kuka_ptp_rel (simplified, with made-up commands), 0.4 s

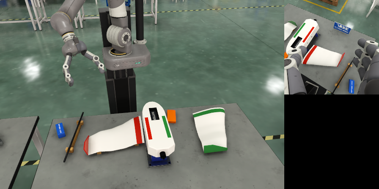R joints 56 -4 0 133 37 65 -36, 427 -210 467, 63 27 -73, 32 -94 -6, 131, tips 0 -79 176, 30 75 178, 0 75 178, -30 75 178. Torso joints 895. Base. Camera 1331 -142 981, -79 17 -59, 23 97 -2

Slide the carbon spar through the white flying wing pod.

PTP_REL {A1 -1.69, A2 9.18, A3 0.77, A4 3.40, A5 19.69, A6 -20.36, A7 -4.93}
GRIP(103.0)
SET_thumb({thumb_x 0.0, thumb_y 8.2, thumb_z -0.3})
SET_index({index_x 0.0, index_y -15.6, index_z 0.4})
SET_middle({middle_x 0.0, middle_y -15.6, middle_z 0.4})
SET_ring({ring_x 0.0, ring_y -15.6, ring_z 0.4})
